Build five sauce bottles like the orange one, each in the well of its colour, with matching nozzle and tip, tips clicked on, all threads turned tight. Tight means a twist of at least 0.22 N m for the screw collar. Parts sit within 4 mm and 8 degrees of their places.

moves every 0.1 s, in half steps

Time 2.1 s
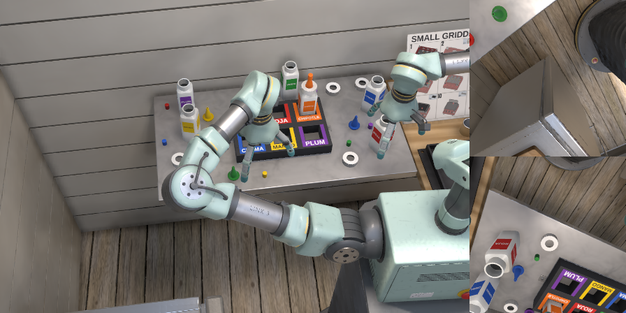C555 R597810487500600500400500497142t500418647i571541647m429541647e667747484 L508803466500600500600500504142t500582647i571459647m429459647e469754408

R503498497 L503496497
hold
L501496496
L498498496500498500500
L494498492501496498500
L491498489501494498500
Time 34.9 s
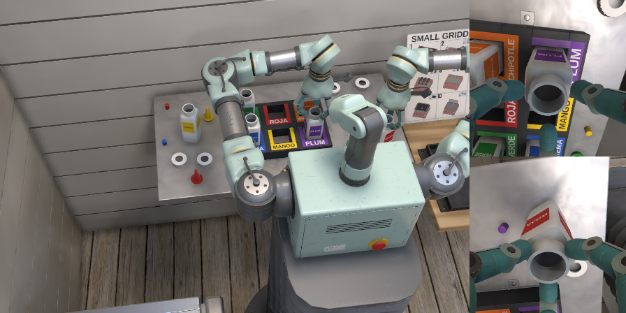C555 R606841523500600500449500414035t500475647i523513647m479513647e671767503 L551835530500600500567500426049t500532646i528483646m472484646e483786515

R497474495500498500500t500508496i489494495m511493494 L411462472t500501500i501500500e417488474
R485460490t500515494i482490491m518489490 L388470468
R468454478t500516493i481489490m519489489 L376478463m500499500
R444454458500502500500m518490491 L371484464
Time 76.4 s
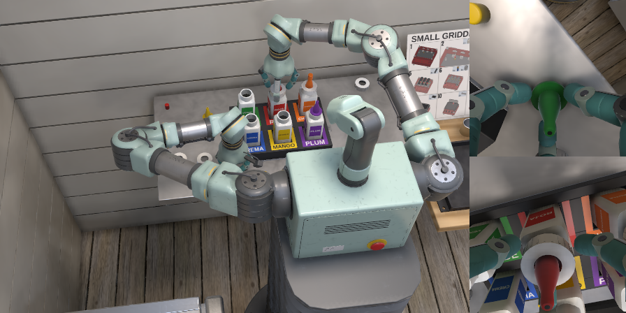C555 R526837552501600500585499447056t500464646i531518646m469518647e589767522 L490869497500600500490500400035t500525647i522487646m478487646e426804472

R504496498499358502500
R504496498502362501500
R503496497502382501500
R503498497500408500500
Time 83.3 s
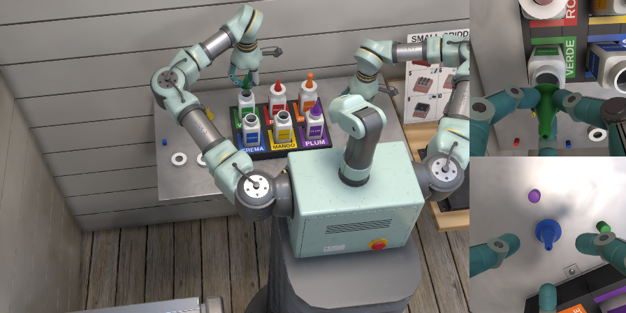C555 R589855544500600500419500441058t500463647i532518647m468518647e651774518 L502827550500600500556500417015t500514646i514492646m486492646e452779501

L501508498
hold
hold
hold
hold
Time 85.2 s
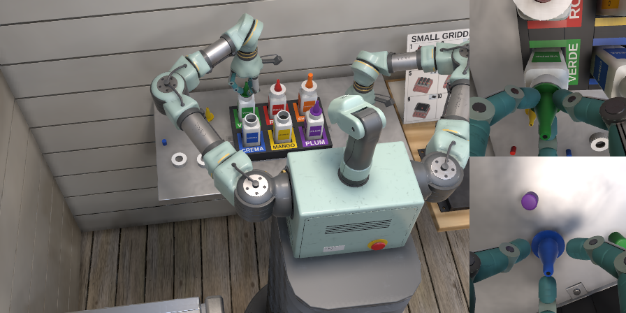C555 R589866544500600500419500441037t500474647i524514646m477513647e650780520 L502834549499600500556501417015t500514646i514492646m486492646e452784501

R500528497t500509497i490494496m511494495 L500504497501500498500i480509489m520510488
R500516497t500502500i498499500m503498499
Rt500506498i492496498m508496497
Rt500495502i503502503m495503503
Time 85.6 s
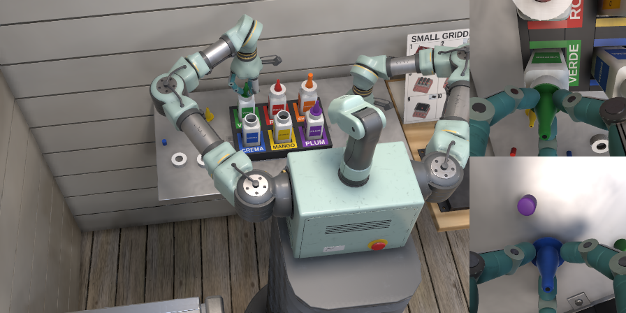C555 R589869544500600500419500441023t500480645i518510644m484509644e649783520 L502835549500600501556501417015t500513646i514491646m486492646e451785500

Ri503502502
L501498498
hold
hold
Rt500506500i496497500m505497500 Lt500493497i490505495m511505495
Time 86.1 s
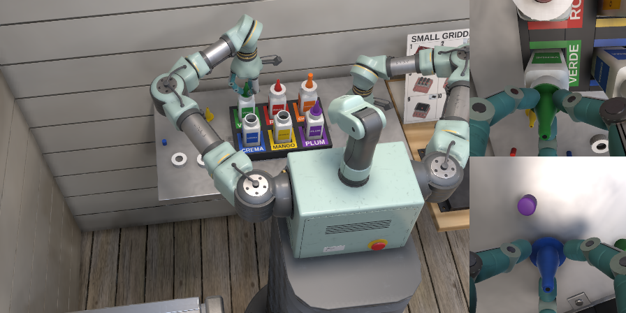C555 R589869544500600500419500441034t500474647i522513647m479512647e649783520 L502835549500600501556501417015t500513646i514491646m486492646e451785501

R501498498500498500500 L500498497500498500500t500499500i499500500m501500500
Rt500506500i495497500m505497500 Lt500501500i501499500m499499500
Rt500506500i495497500m505497500 L500496497t500503500i502499500m498499500
R500496497500498500500t500506500i495498500m505497500 L500484497t500504499i503498499m497499499
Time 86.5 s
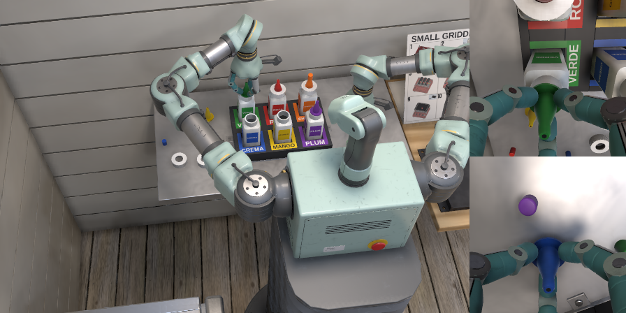C555 R589869544500600500420500440021t500482647i517509647m484509647e649783520 L502834549500600501557501418019t500515646i516490646m484491646e451785501

R500494497t500506500i495497500m503498500 L500468497500502500500t500510500i507496500m493496500
R500480497t500504498i495497497m506496497 L494458498t500517500i514492500m486492500
R498458496500502500500t500509494i488492492m512493492 L483456496t500519501i515492501m485491501
R493426489t500511493i485490490m515492490e501450493 L460472492500498500500
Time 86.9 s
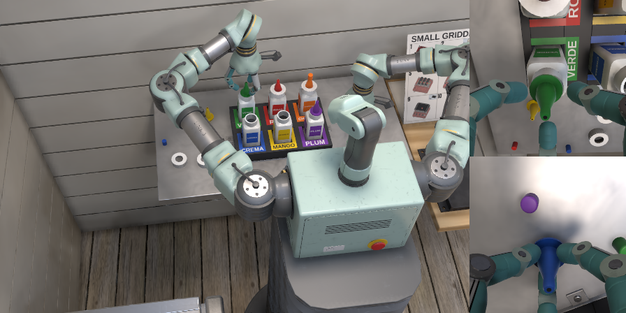C555 R589866544500600500420500440016t500484647i515509647m486507647e650781520 L501829549500600501556500417048t500532646i527484646m472484646e451781500

R487402478i486491492m514493492 L434490488t500507500
R473390461m513494493 L408514485500496500500t500503500i503499500m497498500
R457392440500500500500 L390530485500494500500
R442404420 L381540483500494500500e441534449
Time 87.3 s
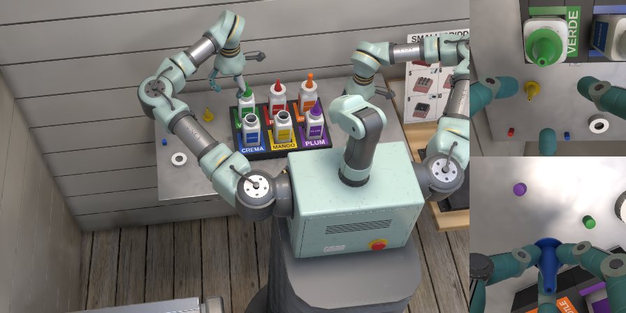C555 R585850539500600500419500441015t500485646i515509646m487507646e649770518 L487830548500600501558500419061t500539646i533481647m467481647e443781493

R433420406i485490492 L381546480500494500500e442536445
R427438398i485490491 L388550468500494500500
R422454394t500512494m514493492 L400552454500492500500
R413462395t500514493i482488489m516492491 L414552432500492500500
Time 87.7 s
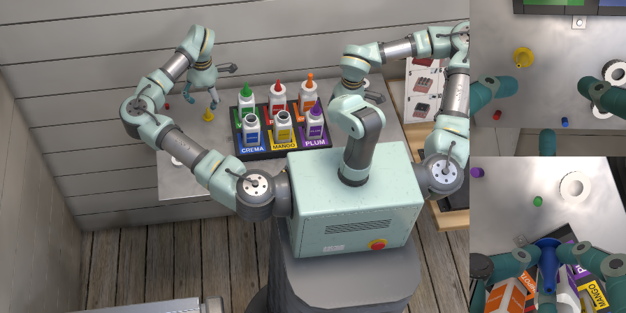C555 R572838522500600501419500441015t500485646i515509646m487507646e641762519 L468839543500600500561500421062t500539646i534481647m466480647e432787482

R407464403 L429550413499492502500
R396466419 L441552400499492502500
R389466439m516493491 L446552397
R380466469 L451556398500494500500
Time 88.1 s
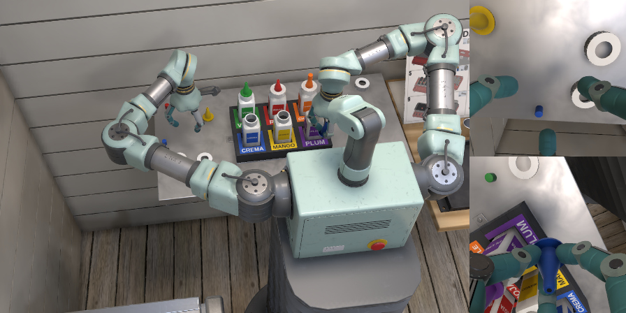C555 R555832508500600501420500441015t500485646i515508646m487507646e622758522 L456848528500600500565500424062t500539646i534481647m466480647e422792466

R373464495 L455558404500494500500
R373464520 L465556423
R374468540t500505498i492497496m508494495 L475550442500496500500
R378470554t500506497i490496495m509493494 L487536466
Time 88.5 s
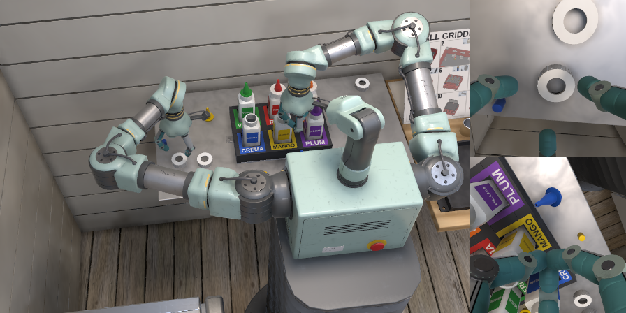C555 R533827510500600500419500441000t500492643i507502642m495504642e601756521 L449858514500600500567500426062t500539646i534481647m466480647e416795452

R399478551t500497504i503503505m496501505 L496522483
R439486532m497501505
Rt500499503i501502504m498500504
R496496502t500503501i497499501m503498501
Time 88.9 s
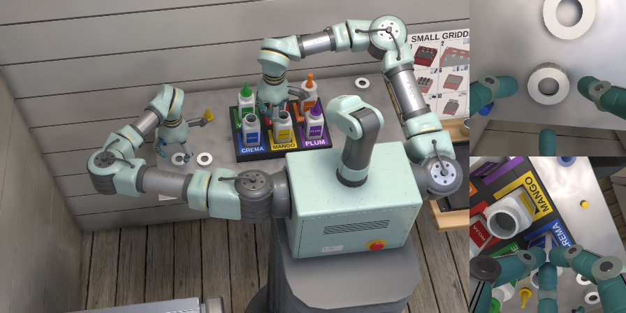C555 R519824517500600500420500441004t500490646i509505647m492505647e590756518 L448861512500600500567500426062t500539646i534481647m466480647e416796450

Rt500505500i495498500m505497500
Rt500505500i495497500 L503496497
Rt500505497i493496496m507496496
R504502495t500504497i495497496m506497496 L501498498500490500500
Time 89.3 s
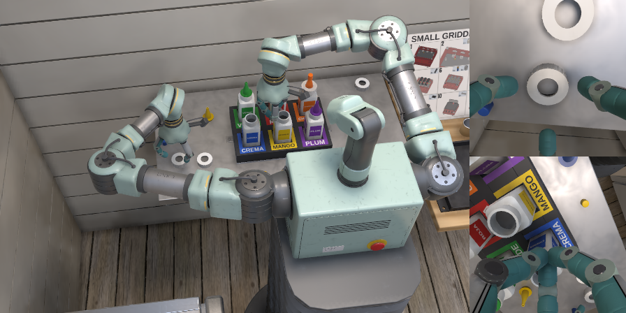C555 R519824517500600500420500441000t500492648i507504648m494504648e589756518 L448861512500600500567500426062t500539646i534481647m466480647e416796449

R512510489500498500500t500497499i501501498m499501498 L501498498500460500500
R524526478500494500500t500488500i510506499m489506499 L503496500500426500500
R540546463500490500500t500483500i514509500m485509499 L504496498500404500500
R554566449500486500500i513508500m486508500 L504496498500396500500
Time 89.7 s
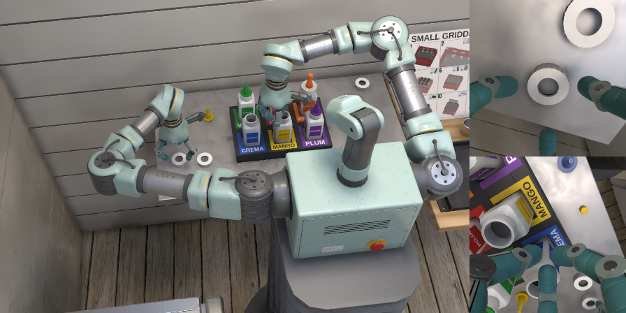C555 R522828514500600500421500438017t500482647i514508646m487508646e592758520 L448861512500600500588500453062t500539646i534481647m466480647e416797449

R563578438500484500500 L503498497500396500500
R566586435500482500500i504502500 L501498498500396500500
R563588438500482500500 L501498498500394500500
R555588444500482500500 L501498498500396500500
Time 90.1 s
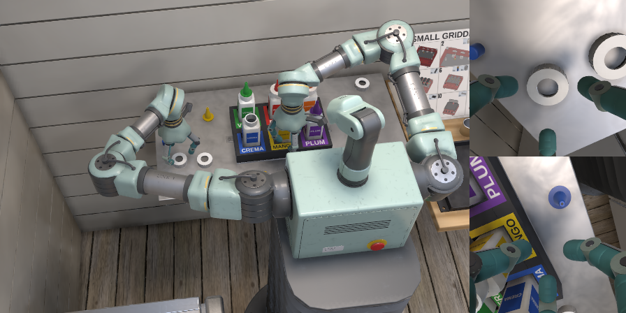C555 R532843504500600500428500431034t500475647i522512646m478513646e597765524 L448861512500600500599500512062t500539646i534481647m466480647e416799449

R545578457500486500500 L503498497500406500500
R532564469500490500500 L503498497500422500500
R517544483498494499500 L503496497500452500500
R508526491 L501496498
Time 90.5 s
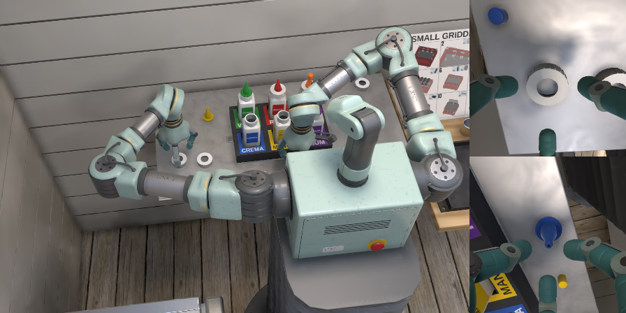C555 R538855498500600500433500426034t500475647i522513646m478513646e599773526 L448862512500600500582500557062t500539646i534481647m466480647e416800449

R504512495500498500500
L501498498499498502500
hold
hold
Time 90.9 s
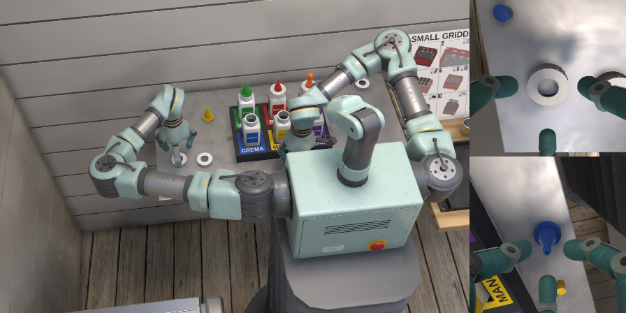C555 R538857498500600500433500425035t500475647i522513646m478513646e598774526 L448862512500600500581500559062t500539646i534481647m466480647e416800449

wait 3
L504496498
R504498498
hold
L504496498
hold
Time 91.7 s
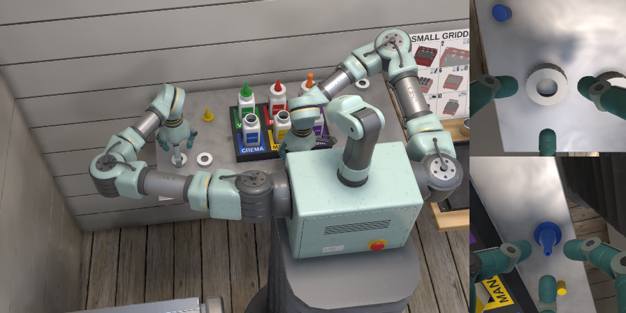C555 R539857498500600500433500425035t500475647i522513646m478513646e599774526 L448862512500600499581500559062t500539646i534481647m466480647e416800450

hold
hold
R501508498
R501522498
R500538497
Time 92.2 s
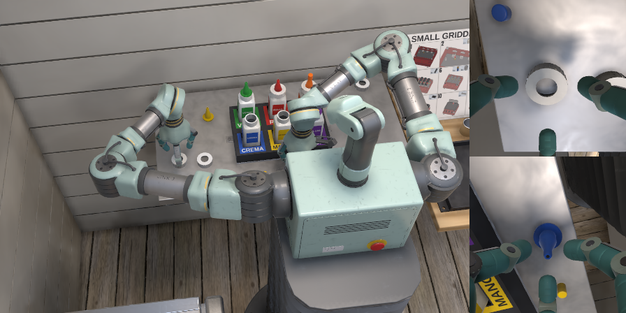C555 R539859498500600500433500425035t500475647i522513646m478513646e598775526 L448862512500600499581500559062t500539646i534481647m466480647e416800450

R500550497
R503550497
R504544498
R503530497
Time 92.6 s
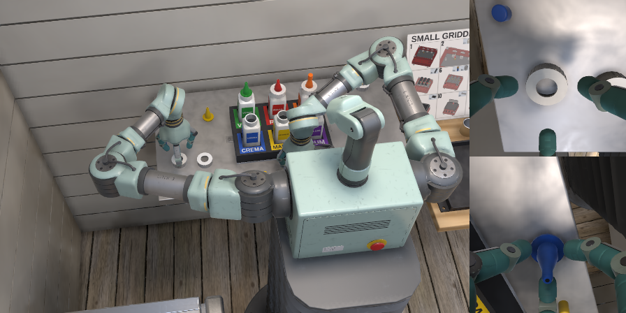C555 R538867498500600500433500425035t500475647i522513646m478513646e597782527 L448862512500600499581500559062t500539646i534481647m466480647e416800450

R503516497
R501506498
hold
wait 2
Rt500505500i496498500m504498500
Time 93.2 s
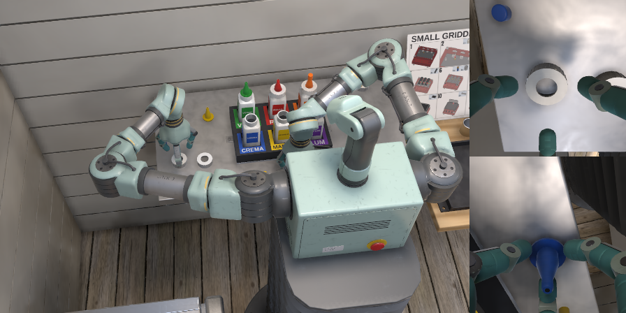C555 R538869498500600500433500425035t500475647i522513646m478513646e597784527 L448862512500600499581500559062t500539646i534481647m466480647e416800450

hold
R503498497500498500500t500505500m504498500
Rt500505500i496498500m504498500
Rt500505500i496498500m504498500
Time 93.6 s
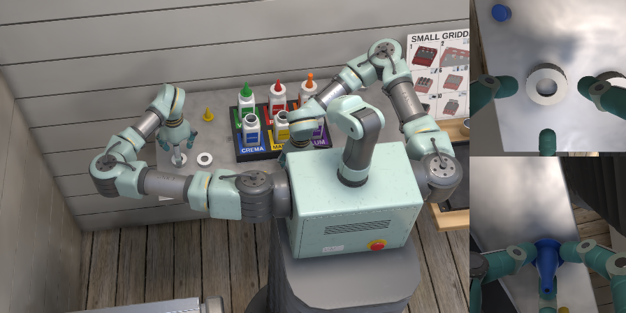C555 R538869498500600500434500425024t500481647i518510646m482510647e597784527 L448862512500600499581500559062t500539646i534481647m466480647e416800450

R501494498500498500500t500505500i496498500m504497500
R501482498500500500500t500505500i496498500m504497500
R501464498500502500500t500501500i496497500m501500500
R497436503t500505497i493496496m507496496
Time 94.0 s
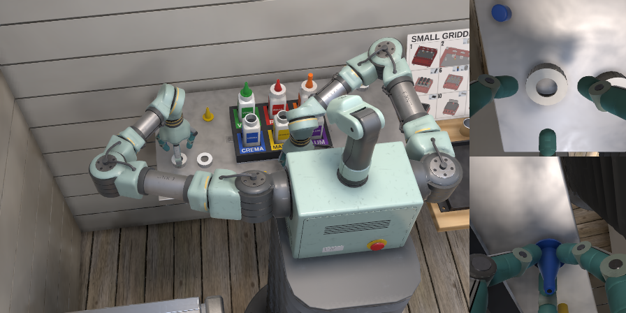C555 R538867498500600500434500425018t500485647i515509647m485509647e597782527 L448862512500600499581500559062t500539646i534481647m466480647e416800450

R491410508t500511494i486492491m515491491
R476394519t500514492i484490489m518490489
R461390530t500511495i487493493m514492493
R447394541m514492493
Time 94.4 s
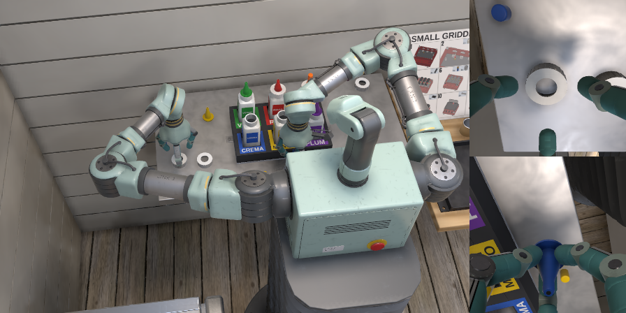C555 R535851501500600500434500425015t500486646i513508646m486508646e597771525 L448862512500600499581500559062t500539646i534481647m466480647e416800450

R434402549i488493493
R426412556m514492492
R423420560
R420426563
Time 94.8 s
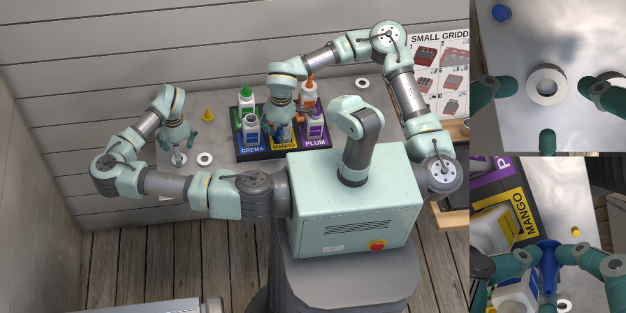C555 R522836510500600500434500425015t500486646i514508646m486508646e590762521 L448862512500600499581500559062t500539646i534481647m466480647e416800450

R420432563
R427444558t500511494i486492492
R436458551t500512494m515491491
R452482538
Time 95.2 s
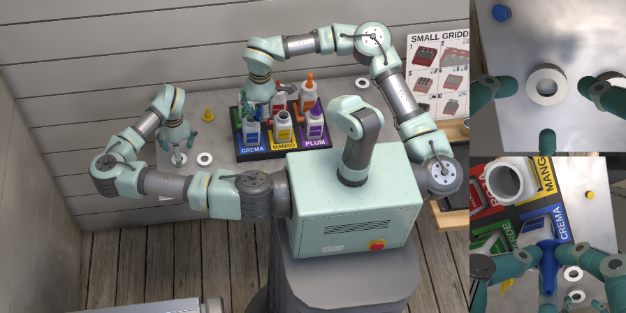C555 R509826521501600499434500425015t500486646i514508646m486508646e579758516 L448862512500600499581500559062t500539646i534481647m466480647e416800450

R467502527i485491492
R483514514i485491491m516490490
R495514506t500513493
Ri484491490m517490490
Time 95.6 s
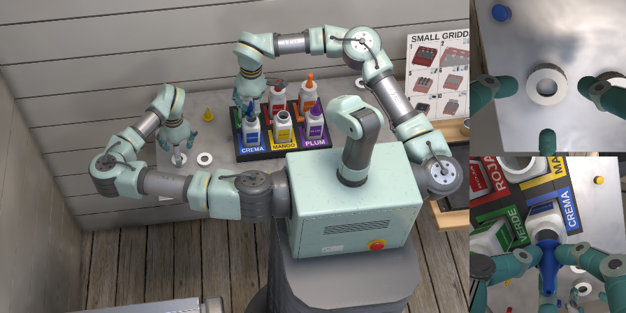C555 R504827525500600499434500425015t500486646i514508646m486508646e574761514 L448862512500600499581500559062t500539646i534481647m466480647e416800450

R503504497
R503500497t500514493i483491490
Ri483490490m518489489
hold
Ri482490489
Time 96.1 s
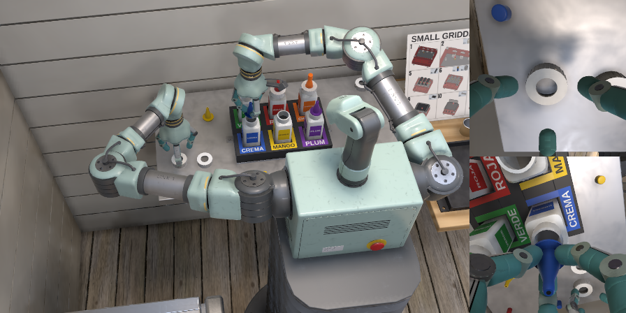C555 R504828525500600500434500425014t500486646i514508646m486508646e574761515 L448862512500600499581500559062t500539646i534481647m466480647e416800450

R504500498t500515492m519489488 L501502498
R504506498502500501500 L503510497
R507514498 L503522497
R507522498 L503534497
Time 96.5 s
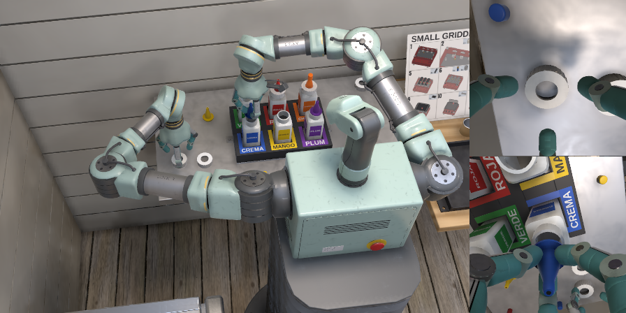C555 R505830525500600500434500425014t500486646i513508646m486508646e574762515 L448864512500600499581500559062t500539646i534481647m466480647e416800450

R507524498 L503540497
R504524498 L503538497
R501518498 L501528498
R503512497 L501516498503500500500
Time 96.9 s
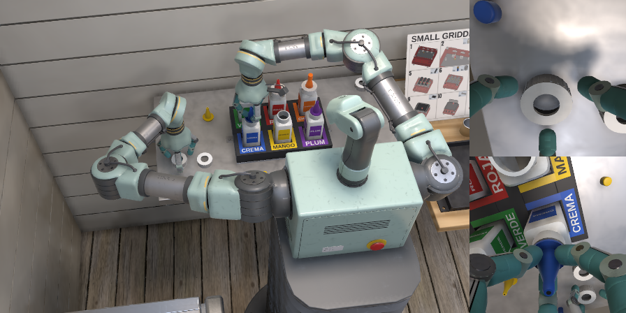C555 R505834525500600500434500425014t500486646i513508646m486508646e575764516 L448871512500600499581500559062t500539646i534481647m466480647e417803450

R503506497 L503508500
hold
L504498498500500500500
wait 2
L501496498
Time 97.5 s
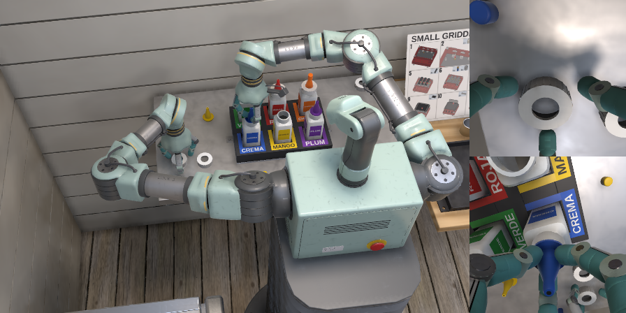C555 R505834525500600500434500425014t500486646i513508646m486508646e575765516 L449872512500600500581500559062t500539646i534481647m466480647e417803450

Rt500511495i486492493m514491492 Lt500496500i496502500m503502500
Rt500504499i495497498m505497498 Lt500495500m504503500
Rt500499500i501500500m499500500 Li496502500
R503500497500498500500t500498500i502501500m498501500 L501498498500498500500t500495500i496502500m504502500
R503496497t500497500i503502500m498501500 Lt500496500i496502500m504502500
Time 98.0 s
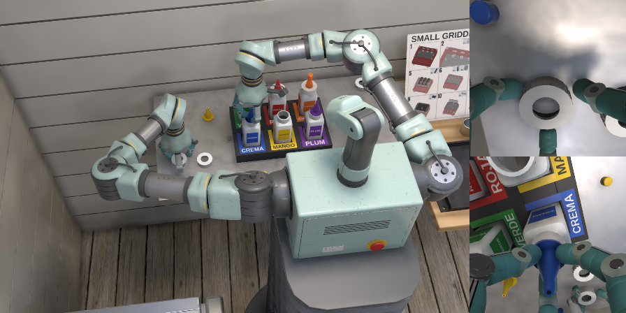C555 R505834525500600500434500425018t500484646i515509646m485509646e575765516 L448871512500600500580500559052t500533646i529483646m470483647e417803450

R503482497t500496500i503502500m497502500 Lt500496500i496502500m504502500
R504462498t500487500i512507500m488507500 L503494497500498500500t500496500i496502500m504502500
R508438494500494500500t500480500i517510500m482510500 L503478497t500496500i496502500m504502500
R516422487500488500500t500482500m485508500 L504458498502496501500t500497499i496502499m504502499
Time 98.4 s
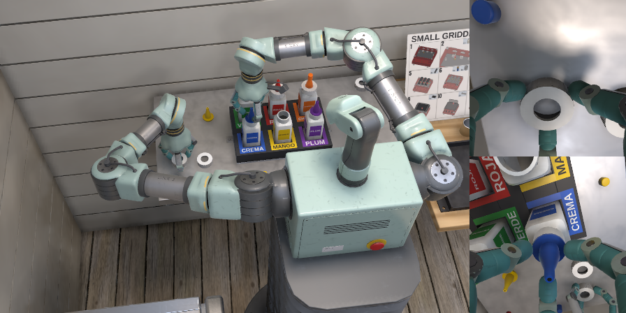C555 R505830525500600500435500424041t500472647i525515646m475515646e575762515 L448871512500600500580500560045t500530647i526484647m473484647e417803450

R532426475500480500500 L510424503502484501500t500492497i488507495m512507495
R551444465500476500500 L518398510500470500500t500486494i481511491m519511491
R575472449500468500500 L534382521500454500500t500484494i480512490m521512490
R594498436500462500500 L549380531500444500500m520512491
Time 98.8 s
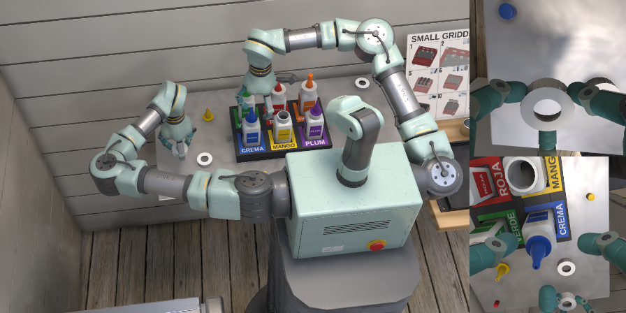C555 R512820520500600501446500416062t500461647i534520646m466519646e583754515 L450856514500600500570500571042t500528646i525486646m475485646e417799452

R605522426500456500500 L566386543500438500500i481511491
R608538426500452500500 L578396550499434502500
R611550431498448499500 L590408558497432500500
R615556443498446499500 L596418563500430500500
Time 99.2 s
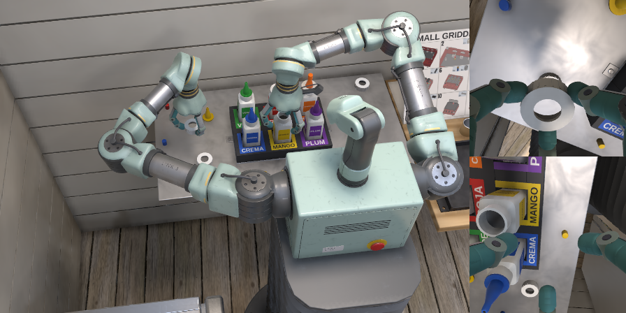C555 R530825508500600501471501404062t500461647i534520646m466519646e598754519 L463839522500600500539500592041t500528646i525486646m475485646e422795467

R620558460498446499500 L600426567500430500500
R624558477498446499500 L604432570500430500500e575462606
R626558494498446499500 L605436571500432500500e579448599
R627556508498446499500 L606440569500434500500e587448595
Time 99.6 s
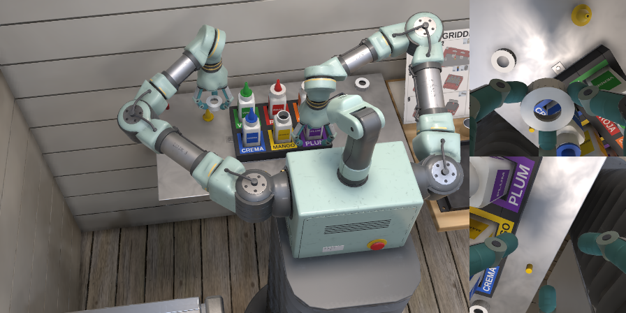C555 R550836504500600501502501400062t500461647i534520646m466519646e615758522 L480827534500600500498500600041t500528646i525486646m475485646e434788485

R625560517500448500500 L603444567502438501500e588448582
R621564521500450500500 L597452564500444500500e591458578
R611572521500452500500 L584468556502456501500e582472564
R599576519500456500500 L567484544500466500500e569488551
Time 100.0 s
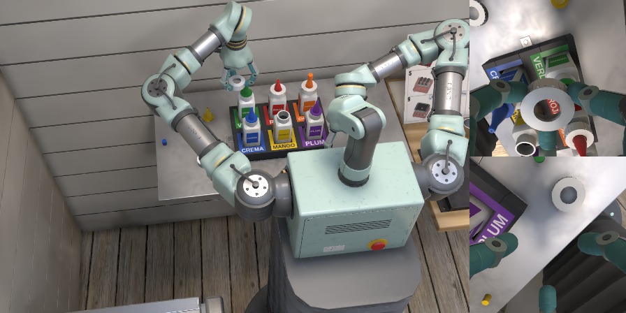C555 R571847507499600500532500405062t500461647i534520646m466519646e635764521 L496819546500600499465501594041t500528646i525486646m475485646e449780498

R575578514500464500500 L543500526501478498500e545502533
R550572509501474498500 L521508513501488498500
R526552504501482498500 L507506504
R511532499
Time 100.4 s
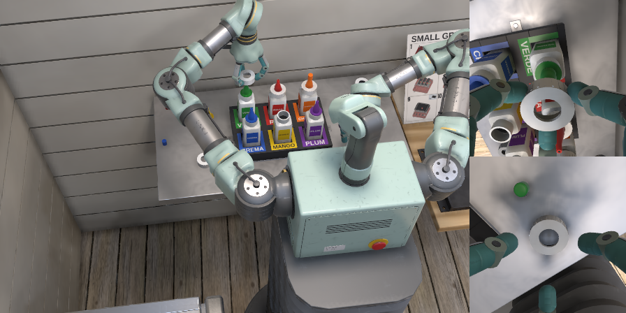C555 R581859510500600500549500413062t500461647i534520646m466519646e644771521 L502820550500600500456500590041t500528646i525486646m475485646e454781502

L500500497
R501504498
R501500498
R501498498500500500500
hold
